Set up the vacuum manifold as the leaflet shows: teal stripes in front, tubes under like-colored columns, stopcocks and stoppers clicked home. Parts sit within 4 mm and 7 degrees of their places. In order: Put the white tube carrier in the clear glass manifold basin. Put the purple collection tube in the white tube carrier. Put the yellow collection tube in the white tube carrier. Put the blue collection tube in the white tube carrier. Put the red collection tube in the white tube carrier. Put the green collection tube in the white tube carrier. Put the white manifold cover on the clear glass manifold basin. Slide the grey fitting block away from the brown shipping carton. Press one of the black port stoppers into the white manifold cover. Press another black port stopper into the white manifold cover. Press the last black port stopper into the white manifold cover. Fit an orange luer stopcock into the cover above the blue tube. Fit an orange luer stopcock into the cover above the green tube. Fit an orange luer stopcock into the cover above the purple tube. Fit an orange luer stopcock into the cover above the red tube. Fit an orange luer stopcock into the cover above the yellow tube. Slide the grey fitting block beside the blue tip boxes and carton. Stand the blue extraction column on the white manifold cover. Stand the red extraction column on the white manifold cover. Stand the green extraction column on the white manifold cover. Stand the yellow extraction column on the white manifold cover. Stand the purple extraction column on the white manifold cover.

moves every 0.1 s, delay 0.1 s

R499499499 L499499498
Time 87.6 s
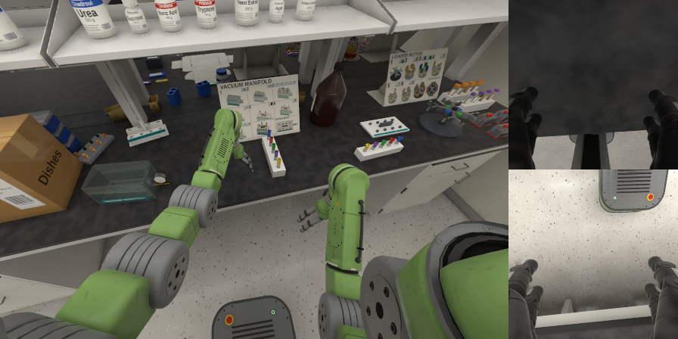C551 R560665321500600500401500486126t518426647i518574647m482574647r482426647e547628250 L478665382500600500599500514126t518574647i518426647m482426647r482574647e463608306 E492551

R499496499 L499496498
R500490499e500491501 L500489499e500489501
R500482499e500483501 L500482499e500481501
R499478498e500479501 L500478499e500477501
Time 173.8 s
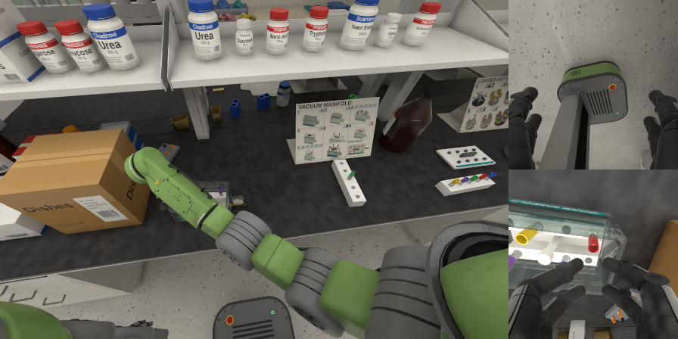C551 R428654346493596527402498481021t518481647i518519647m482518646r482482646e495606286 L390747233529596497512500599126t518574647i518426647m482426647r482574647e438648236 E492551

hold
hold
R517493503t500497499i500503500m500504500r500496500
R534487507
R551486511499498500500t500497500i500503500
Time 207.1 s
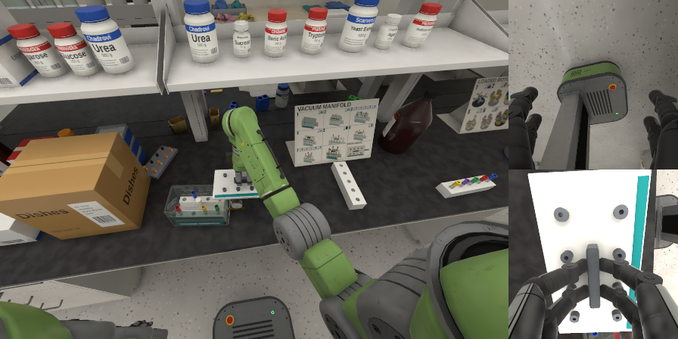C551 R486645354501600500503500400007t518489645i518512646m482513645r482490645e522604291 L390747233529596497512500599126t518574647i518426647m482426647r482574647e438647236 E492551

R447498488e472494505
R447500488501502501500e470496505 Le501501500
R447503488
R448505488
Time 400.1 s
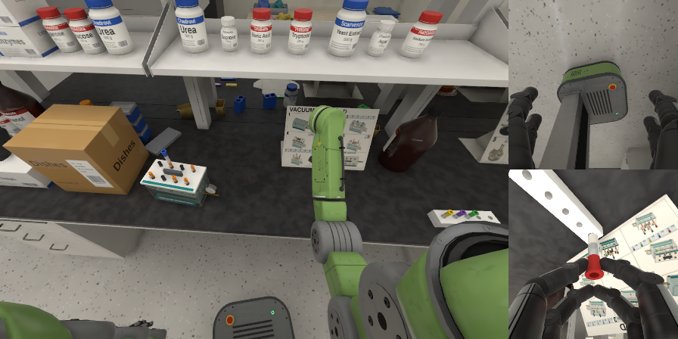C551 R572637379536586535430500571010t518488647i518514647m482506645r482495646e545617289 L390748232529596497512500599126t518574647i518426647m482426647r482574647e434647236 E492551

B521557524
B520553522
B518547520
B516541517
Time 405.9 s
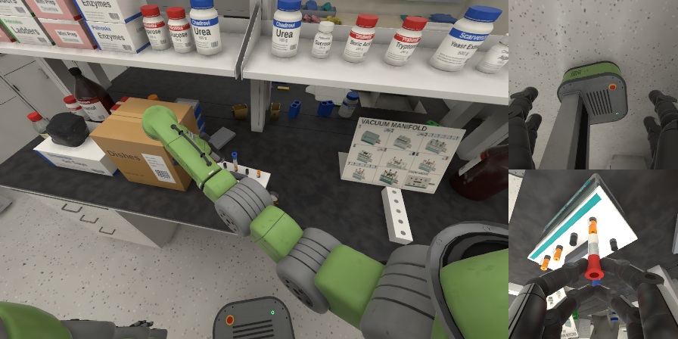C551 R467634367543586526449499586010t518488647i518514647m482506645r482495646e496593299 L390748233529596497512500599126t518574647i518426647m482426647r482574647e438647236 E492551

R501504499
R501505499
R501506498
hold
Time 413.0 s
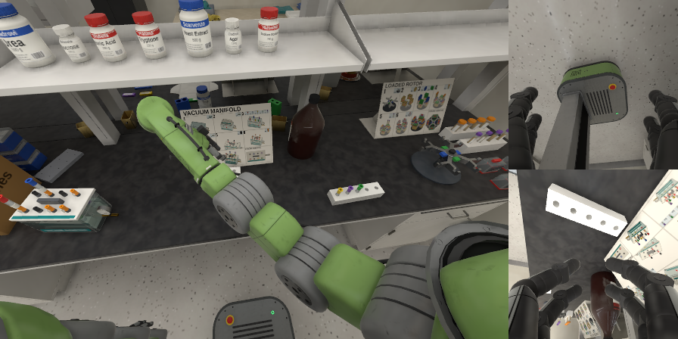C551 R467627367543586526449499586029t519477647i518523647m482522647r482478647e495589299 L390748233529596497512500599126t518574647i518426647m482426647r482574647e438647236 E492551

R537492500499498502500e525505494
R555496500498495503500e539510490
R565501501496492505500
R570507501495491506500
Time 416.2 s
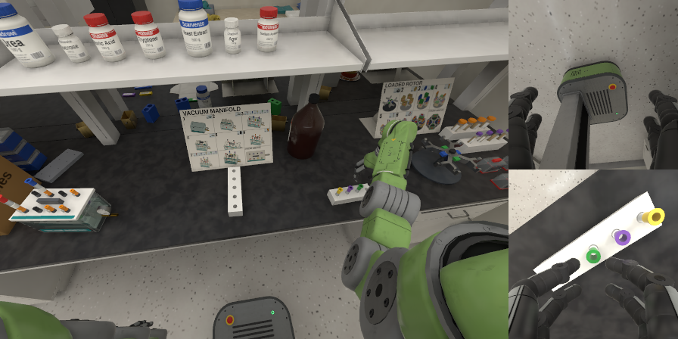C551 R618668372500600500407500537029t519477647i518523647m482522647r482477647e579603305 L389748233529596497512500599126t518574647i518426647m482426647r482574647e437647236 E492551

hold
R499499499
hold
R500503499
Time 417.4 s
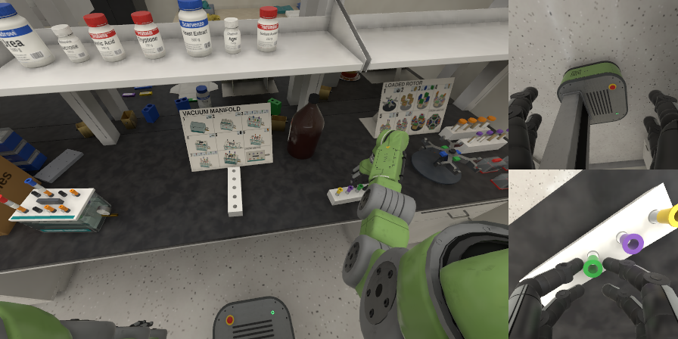C551 R618678371500600500407500537019t519483647i518518647m482517647r482482647e579607305 L389748233529596497512500599126t518574647i518426647m482426647r482574647e437647236 E492551

Rt500505500i500495500m500495500r500505500
Rt500505500i500495500m500495500r500505500
Rt500500499i500500499m500495500r500505500
Rm500495500r500506500
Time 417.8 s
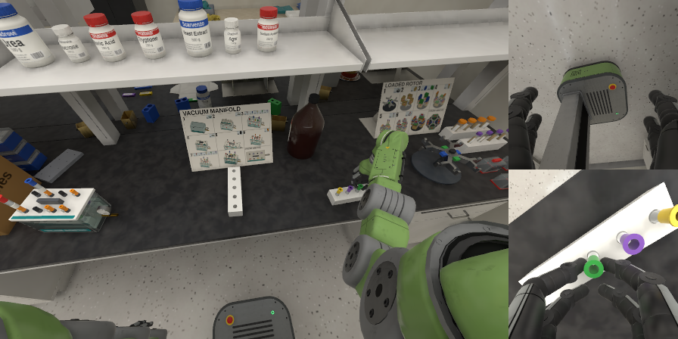C551 R618678372500600500407500537012t519487647i518515647m482512647r482488647e579607305 L389748233529596497512500599126t518574647i518426647m482426647r482574647e437647236 E492551

Rm500495500r500506500
Rm500495500r500506500
Rt500503499i500495498m500495497r500505497
R500497499t500508497i500488496m500490494r500510494
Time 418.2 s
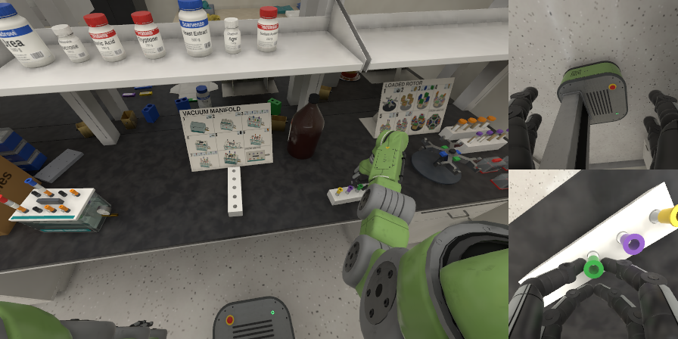C551 R618678371500600500407500537014t519486646i518515646m482507647r482494647e579607305 L389748233529596497512500599126t518574647i518426647m482426647r482574647e437647236 E492551

R500494499t500511495i500483493m500485491r500515491
R500490499t500511496m500486493r500514493
R499484499i500486494
R499479498
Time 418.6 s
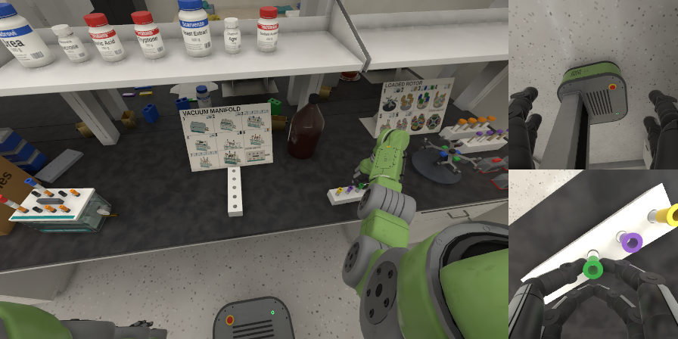C551 R618675372500600500407500537010t519487646i518513645m482506645r482495645e579606305 L389748233529596497512500599126t518574647i518426647m482426647r482574647e437647236 E492551

R499477498
R500479499
R500488499
R500496499
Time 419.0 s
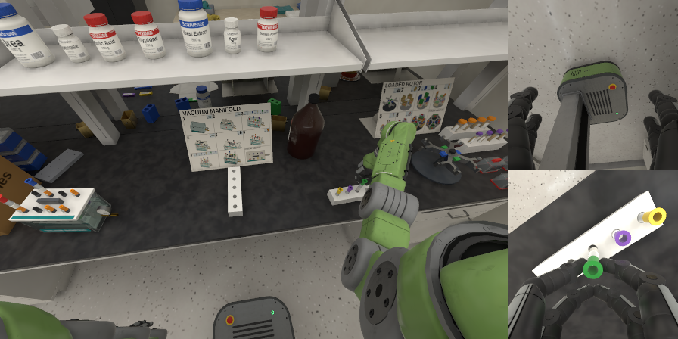C551 R618667372500600500407500537010t519487646i518513645m482506645r482495645e579604305 L389748233529596497512500599126t518574647i518426647m482426647r482574647e437647236 E492551

hold
hold
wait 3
R500499498
hold
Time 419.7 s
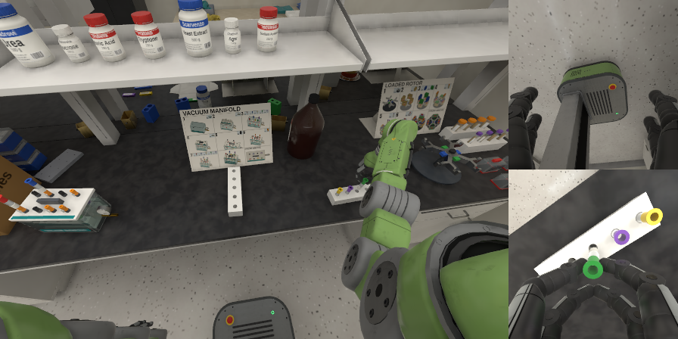C551 R618667371500600500407500537010t519487646i518513645m482506645r482495645e579604305 L389748233529596497512500599126t518574647i518426647m482426647r482574647e437647236 E492551

hold
hold
R491486505
R480474511
R464467511500501499500
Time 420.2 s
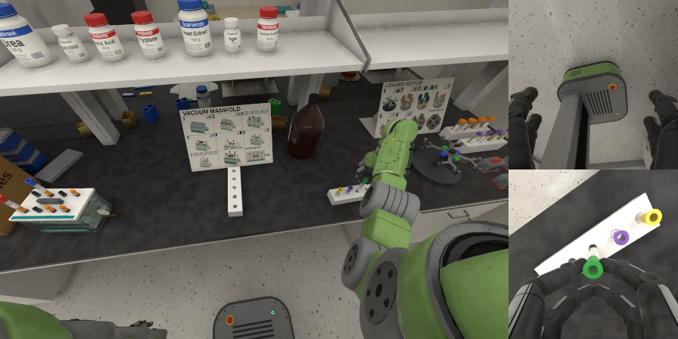C551 R614662374500600500407500537010t519487646i518513645m482506645r482495645e577602306 L389748233529596497512500599126t518574647i518426647m482426647r482574647e436647236 E492551

R451468506500502500500e475492497
R441472501501502500500e471497492
R437478497501502500500e469501488
R435485494501503500500
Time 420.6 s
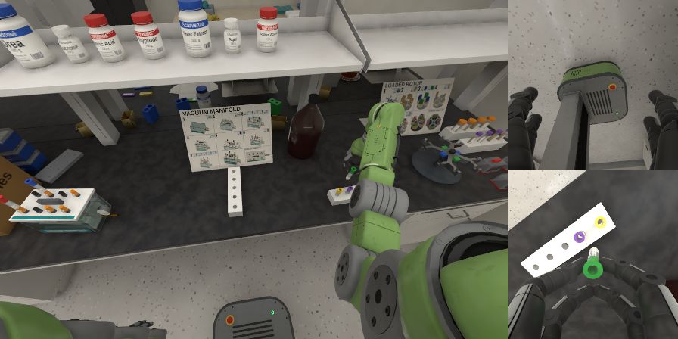C551 R595652375501600502408500539010t519487646i518513645m482506645r482495645e566601302 L390748232529596496512500599126t518574647i518426647m482426647r482574647e437647236 E492551

R435488492501503500500
R434491491500503500500
R434494491500502500500
R434496490500502501500
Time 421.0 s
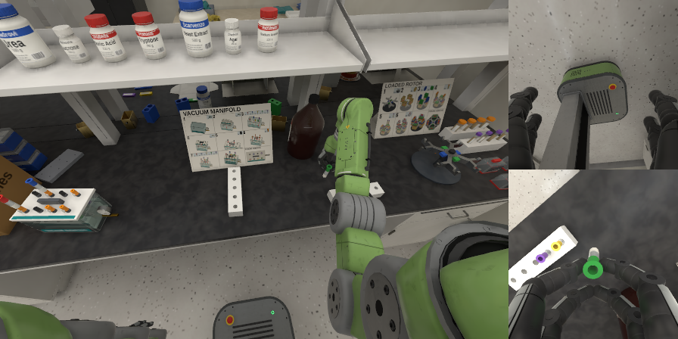C551 R568647373502600504410501543010t519487646i518513645m482506645r482495645e553604296 L390748233529596497512500599126t518574647i518426647m482426647r482574647e437647236 E492551

R434498490501503501500
R434498490501503500500e475503491
R434500489500502500500e475501493
R434500490500502500500
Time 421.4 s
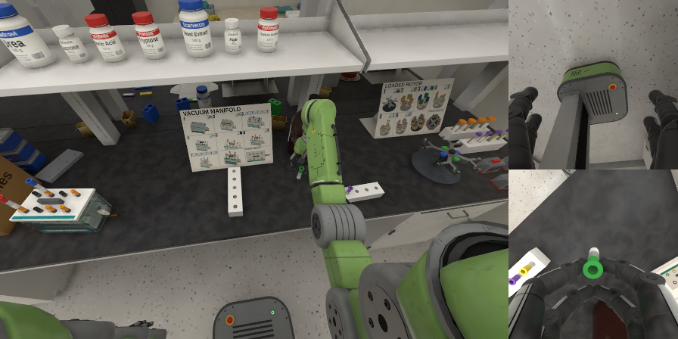C551 R541646370503600505412501547010t519487646i518513645m482506645r482495645e543606292 L390748233529596497512500599126t518574647i518426647m482426647r482574647e437647236 E492551

R434501491501502500500
R435500492501503500500
R435500491501503501500
R436498492501502501500
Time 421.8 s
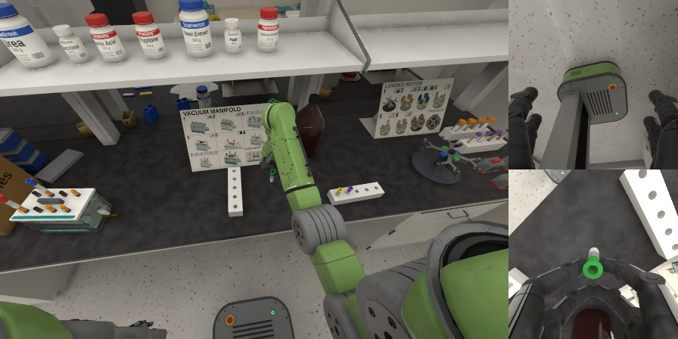C551 R510646366505600506414501550010t519487646i518513645m482506645r482495645e532607293 L390748233529596497512500599126t518574647i518426647m482426647r482574647e437647236 E492551

R438496493501501501500
R448491494501501501500
R461487495t500511495i500487495
R480490497
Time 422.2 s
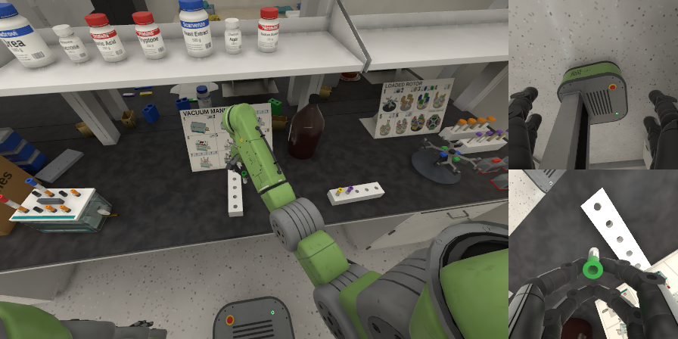C551 R489644364505600507414501552010t519487646i518513645m482506645r482495645e521605296 L390748233529596497512500599126t518574647i518426647m482426647r482574647e437647236 E492551

R494496498
hold
hold
hold
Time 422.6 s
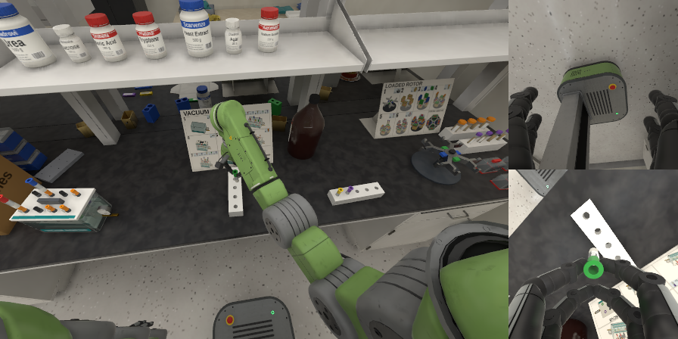C551 R485643363504600507414500552010t519488646i518514646m482506645r482495645e520604296 L390748233529596497512500599126t518574647i518426647m482426647r482574647e437647236 E492551

hold
hold
R502500500
hold
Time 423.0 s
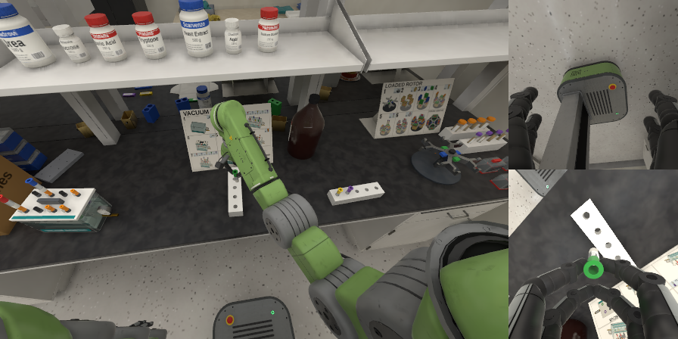C551 R485643363504600507414500552010t519488646i518514646m482506645r482495645e520604296 L390748233529596497512500599126t518574647i518426647m482426647r482574647e437647236 E492551

R503499499
hold
hold
B502502503
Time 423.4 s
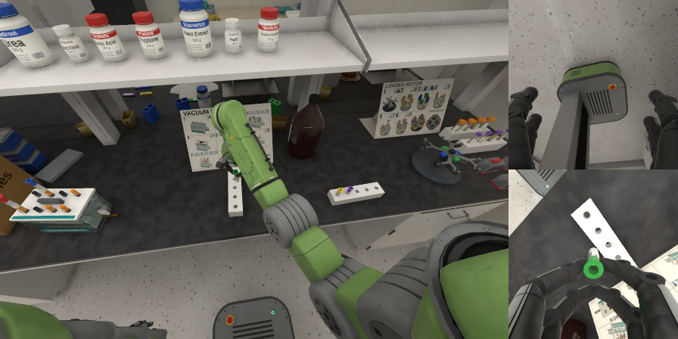C551 R486643364504600507414500552010t519488646i518514646m482506645r482495645e520604296 L390748233529596497512500599126t518574647i518426647m482426647r482574647e437647236 E492551

B507510510
B514522521
R497501501500500499500 B522533533
B528542542
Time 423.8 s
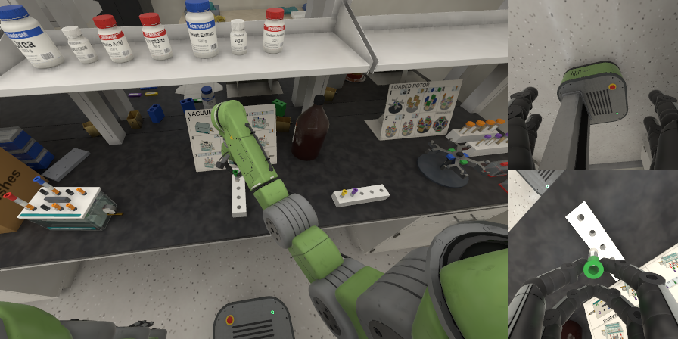C551 R484642364503600507414499552010t519488646i518514646m482506645r482495645e514604299 L388747233528596497512500599126t518574647i518426647m482426647r482574647e431647238 E492551

B532549549
B534554553
B535555554
B534553552
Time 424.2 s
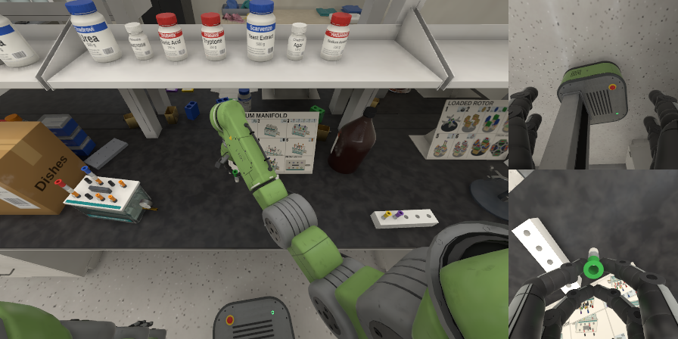C551 R486643363505600507414501552010t519488646i518514646m482506645r482495645e521604295 L390748232529596496512500599126t518574647i518426647m482426647r482574647e438647235 E492551

B531549549
B526542542
B521532532
B515521522
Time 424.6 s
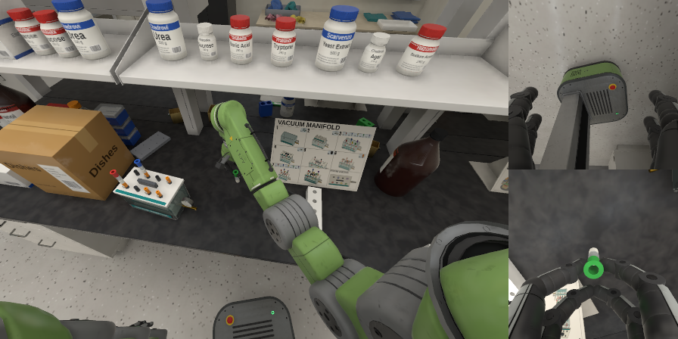C551 R487643363505600507414501552010t519488646i518514646m482506645r482495645e520604296 L391748232529596497512500599126t518574647i518426647m482426647r482574647e438647235 E492551

B507509510
hold
hold
hold
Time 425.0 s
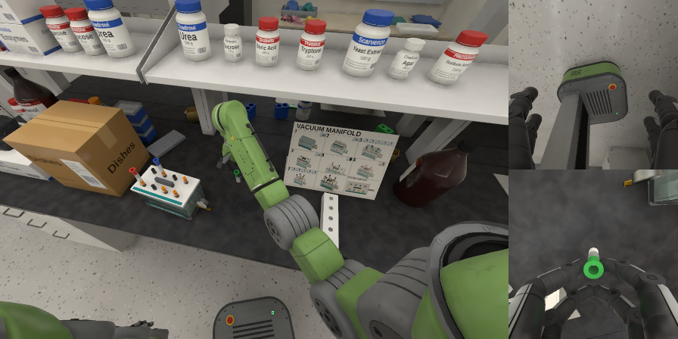C551 R487643363505600507414500552010t519488646i518514646m482506645r482495645e522604295 L391748232529596497512500599126t518574647i518426647m482426647r482574647e439647235 E492551

hold
hold
hold
hold
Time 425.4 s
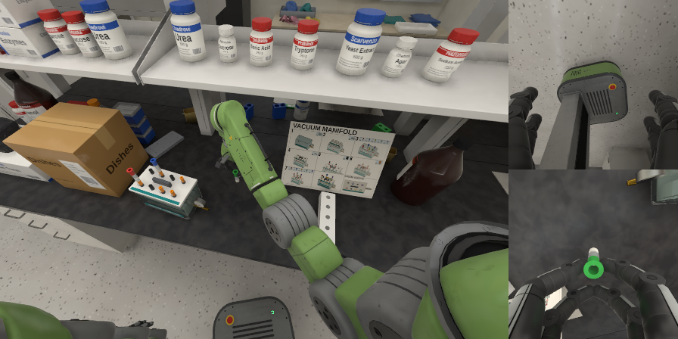C551 R486643364505600507414500552010t519488646i518514646m482506645r482495645e520604296 L390748233529596497512500599126t518574647i518426647m482426647r482574647e437647236 E492551

hold
hold
hold
R485492495500501500500
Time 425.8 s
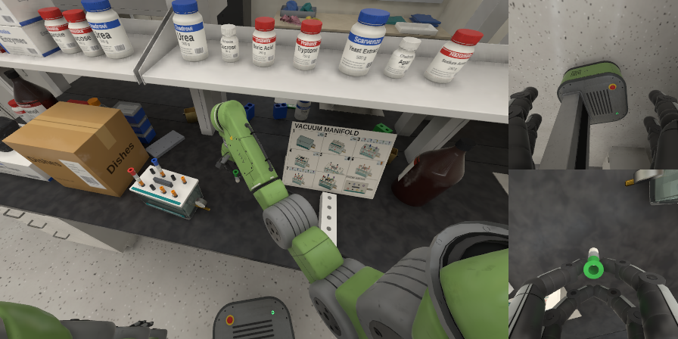C551 R486643364504600507414500552010t519488646i518514646m482506645r482495645e520604296 L390748233529596497512500599126t518574647i518426647m482426647r482574647e437647236 E492551

R466487492499502500500
R450484488498503501500
R441485485497505501500
R436485484498505502500
